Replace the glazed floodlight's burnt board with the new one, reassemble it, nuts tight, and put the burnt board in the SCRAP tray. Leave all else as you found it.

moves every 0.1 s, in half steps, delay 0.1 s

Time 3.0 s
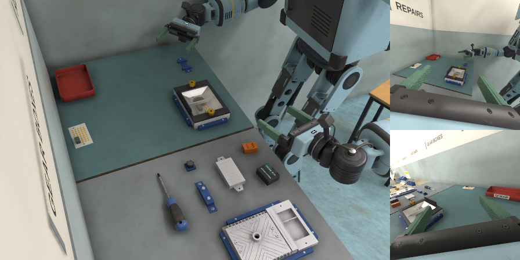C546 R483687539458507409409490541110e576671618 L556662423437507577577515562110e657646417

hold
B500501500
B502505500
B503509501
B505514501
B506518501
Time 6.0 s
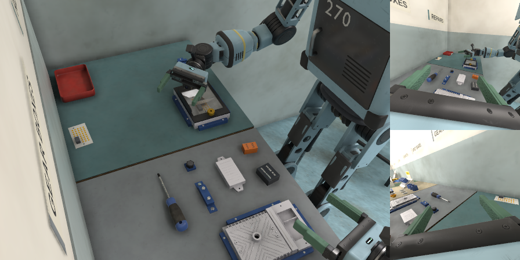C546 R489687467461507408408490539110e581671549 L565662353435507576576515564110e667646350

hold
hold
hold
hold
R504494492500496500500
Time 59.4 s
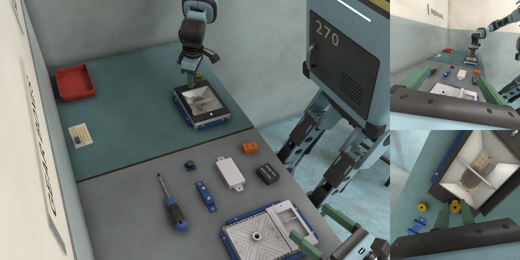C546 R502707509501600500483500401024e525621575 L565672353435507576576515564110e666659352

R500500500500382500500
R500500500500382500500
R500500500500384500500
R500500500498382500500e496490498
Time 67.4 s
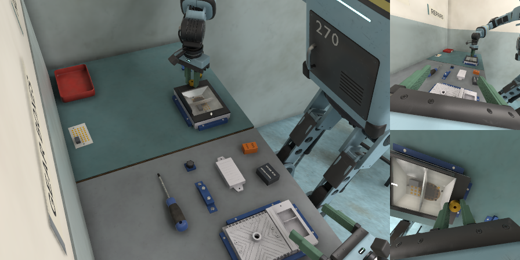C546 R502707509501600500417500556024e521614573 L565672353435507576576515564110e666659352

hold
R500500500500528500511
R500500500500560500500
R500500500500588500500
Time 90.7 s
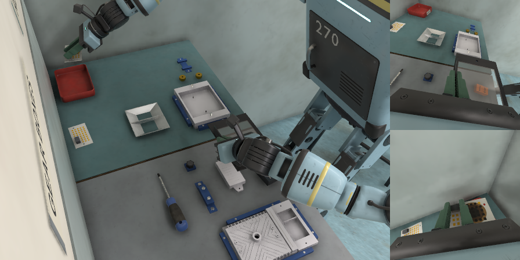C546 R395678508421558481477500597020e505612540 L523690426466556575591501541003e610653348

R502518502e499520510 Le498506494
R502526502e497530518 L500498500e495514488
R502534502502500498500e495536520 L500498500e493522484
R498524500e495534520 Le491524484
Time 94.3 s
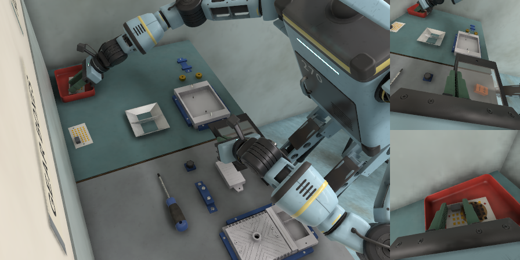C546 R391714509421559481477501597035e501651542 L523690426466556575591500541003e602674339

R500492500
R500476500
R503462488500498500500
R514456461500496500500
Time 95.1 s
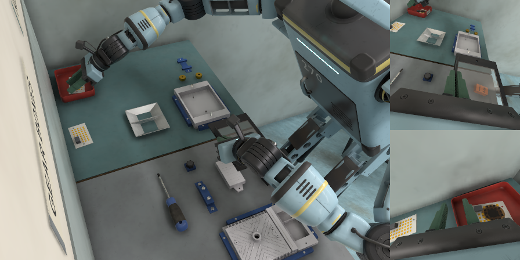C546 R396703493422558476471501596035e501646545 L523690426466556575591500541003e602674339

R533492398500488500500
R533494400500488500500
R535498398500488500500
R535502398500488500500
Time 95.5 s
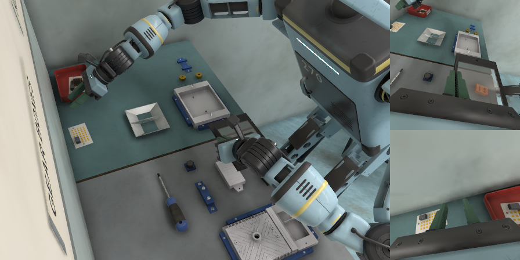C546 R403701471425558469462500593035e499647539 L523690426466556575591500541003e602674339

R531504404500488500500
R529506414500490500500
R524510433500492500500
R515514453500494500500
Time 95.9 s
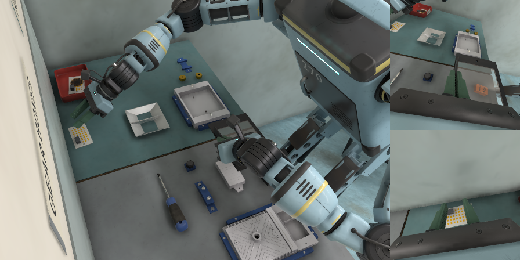C546 R411702451427558463455500589035e498649529 L523690426466556575591500541003e602674339

R509512473
hold
hold
hold
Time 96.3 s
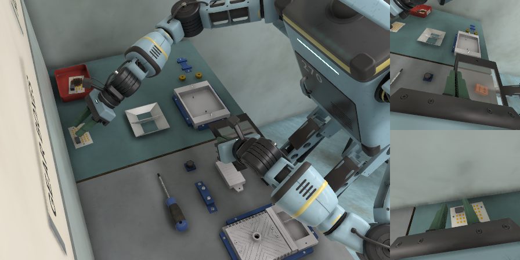C546 R412704446428558462454500589035e497650525 L523690426466556575591501541003e602674339

hold
R494508498500498502500
R488518499
R488530497
R490532499
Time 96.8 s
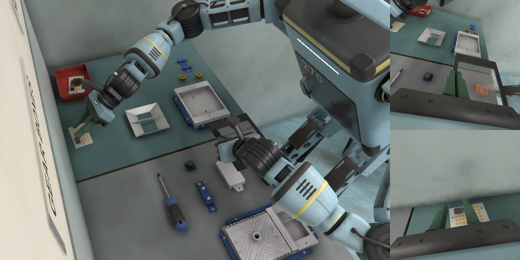C546 R411706446428558462453500588035e498651523 L523690426466556575591500541003e602674339

R496532498
R500526500
R500520500
R500514500
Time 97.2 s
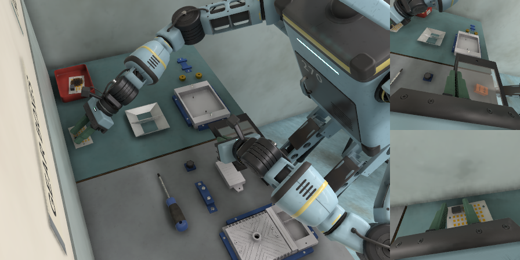C546 R410713445428557462453500588035e498655520 L523690426466556575591500541003e602674339

R500506500
hold
hold
R500500500500500500464
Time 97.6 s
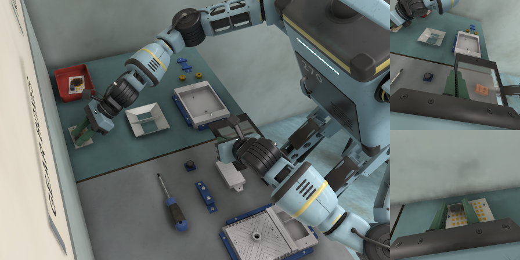C546 R410715445428557461453500588035e499656519 L523690426466556575591501541003e602674339

hold
hold
hold
R502494500
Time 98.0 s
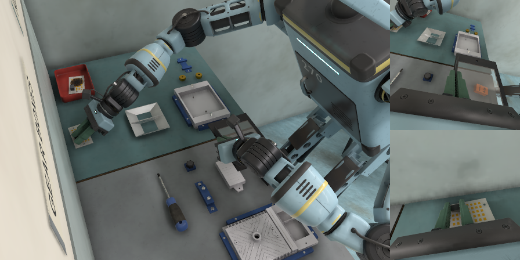C546 R410715445428557461453500588021e499656519 L523690426466556575591500541003e602674339

R504482502
R512476507
R529478512
R539486518e503492548
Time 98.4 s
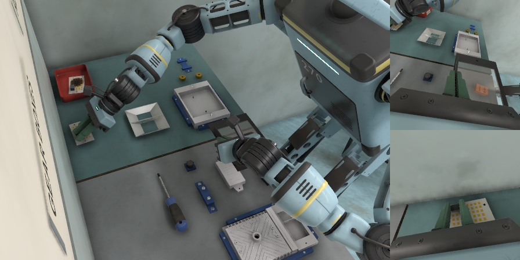C546 R412711446428557462453500588020e498654522 L523690426466556575591500541003e602674339

R537494516e504494542
R527498511e504498528
R512500505500500500500e503502512
Re500500502
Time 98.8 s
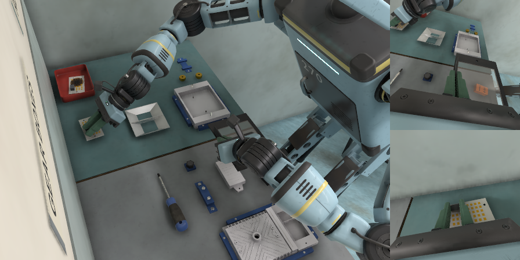C546 R419709449428557461453500588020e499653531 L523690426466556575591500541003e602674339

hold
hold
R500498500 L500500500
R500492500e502496500 Le502496502
R498484500e504490500 Le504492504
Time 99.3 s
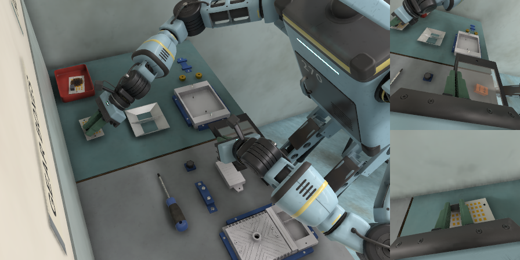C546 R419709449428557461453500588020e499653532 L523690426466556575591501541003e602674339

R498476500e504484498 Le506486506
R500472500498500502500e506478498 L500502500e508482506
R500466500e506470496 L500502500e510476507
R500464498e508466494 Le513474509
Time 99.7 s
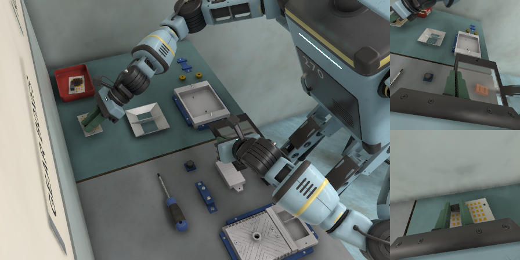C546 R418704449427556461453500588020e500650532 L523690426466556575591501541003e604671340

R500460498e508462492 L500502500e513470511
R500458500e510458491 Le513468511
R500456500e510456491 Le513466513
R502462500e511458489 Le513466515
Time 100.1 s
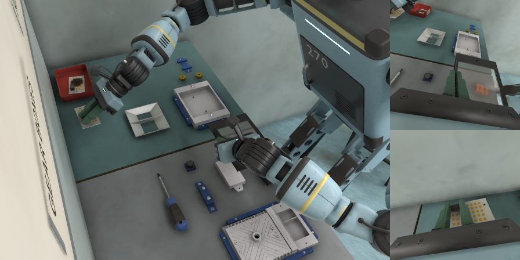C546 R418694449427556461453500588020e502641530 L523690427466556575591501541003e606664343

R502464500e511458489 Le511466515
R500466500e511462487 Le509468516
R502476502e511468487 L502500500e509474516
R502480500e511474489 L500498500e507476514
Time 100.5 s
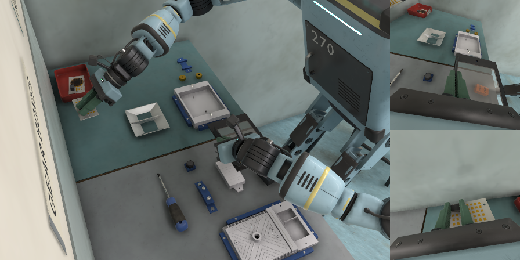C546 R418686449427556461453500588020e504632528 L523690426466556575591501541003e609657346

R502488500e509482489 L500496498e505482510
R502496502502502498500e508490492 Le502488506
R502502502e504498496
R500502500
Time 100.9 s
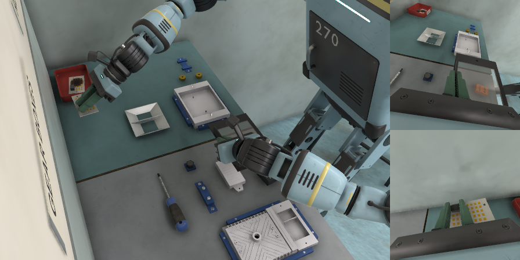C546 R419683449427557462453500588020e507628526 L523690426466556575591500541003e610653348

hold
R500496500
hold
hold
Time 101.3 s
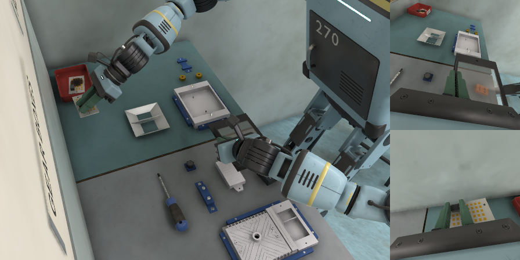C546 R419684449427557462453500588020e507628525 L523690426466556575591500541003e610653348

R510500503
R525502509
R545506518
R561508523
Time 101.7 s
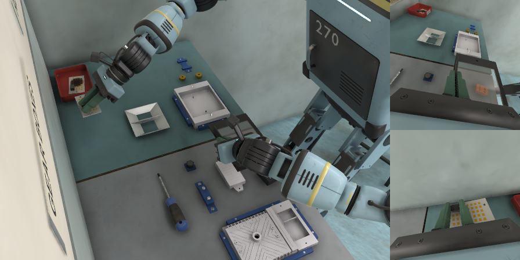C546 R421685450427557462453500589020e507629528 L523690426466556575591500541003e610653348

R578512528500502500500
R588512531
R590514533
R590516533500502498500
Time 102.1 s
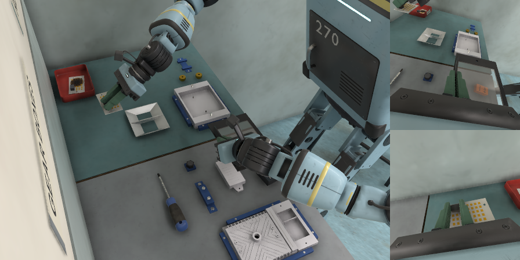C546 R438687457427557463454500589020e511632543 L523690426466556575591500541003e610653348

R592516533
R594518533
R594520533500502500500
R592520533
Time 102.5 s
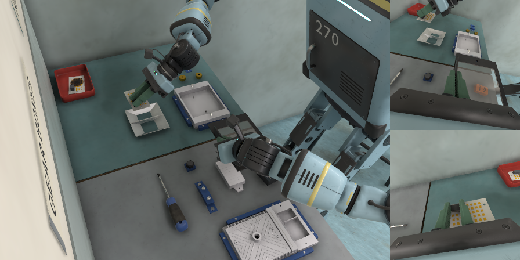C546 R459691464427558463455500589020e517635555 L523690426466556575591500541003e610653348

R590518533500502498500
R590520533e524504533
R592522533
R592524533500502500500
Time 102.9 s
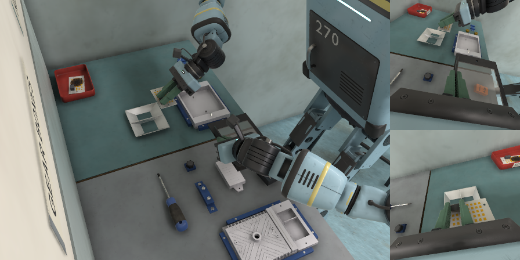C546 R479695472427558464457501590020e523637564 L523690426466556575591500541003e610653348

R590524531
R584526531500502500500
R572528526
R559528521500502498500
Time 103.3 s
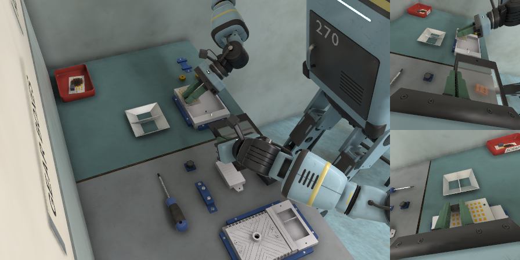C546 R499700480426558465458501591020e530640570 L523690426466556575591501541003e610653348

R537528512
R516528505
R506520502
hold
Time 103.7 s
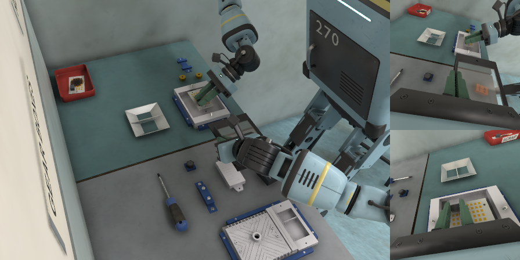C546 R507706483427559466459501591020e533644571 L523690426466556575591501541003e610653348

hold
R500506500
R500514498502500502500
R502516498
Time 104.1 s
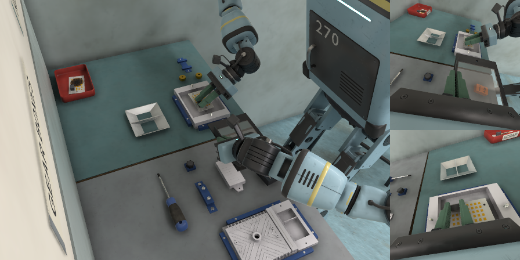C546 R508708483427559466459501591020e533644571 L523690426466556575591501541003e610653348

R502516500
R500512500
R500508500
R500504500
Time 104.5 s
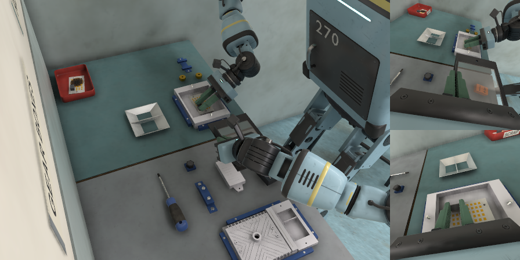C546 R508711483426558466459500591020e534646570 L523690426466556575591501541003e610653348

hold
hold
R500500500500500500515
hold
hold
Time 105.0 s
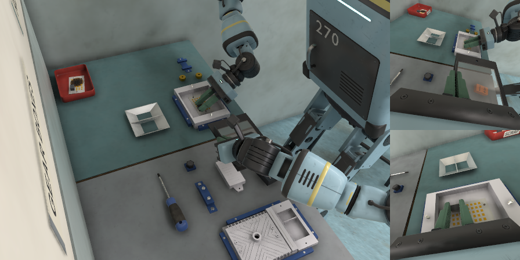C546 R508711483426558466458500591023e534647570 L523690426466556575591501541003e610653348

hold
R500492500
R500476500
R484466497e486480501
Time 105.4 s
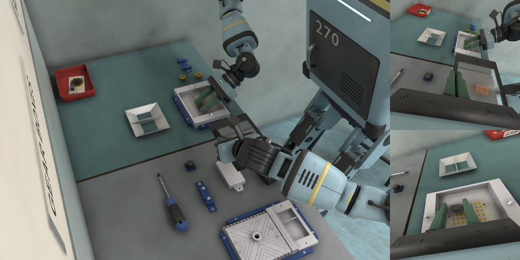C546 R508711483426558466458500591035e534646570 L523690426466556575591501541003e610653348

R457466488
R431472482500502500500 L500500500
R413484479
R405492475
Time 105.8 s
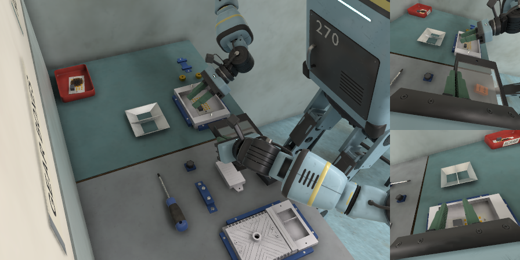C546 R499704480426558467459500591035e530642569 L523690426466556575591501541003e610653348

R402498473498500502500
R406500473
R417502478500502500500
R433502482
